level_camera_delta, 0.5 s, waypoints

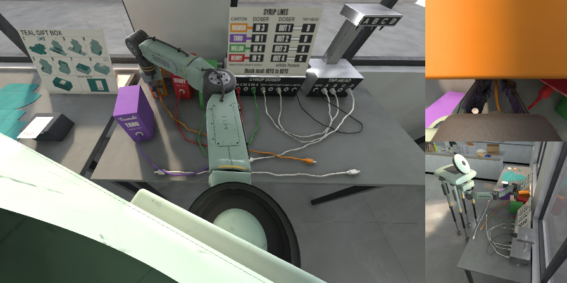R -284 477 627, -7 98 20, 94 0 35, 15. Base. Head 24 57. Camera 543, 0 84 55, 100 0 0

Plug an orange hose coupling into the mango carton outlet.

R496503513502500500494 B500500500 E501499
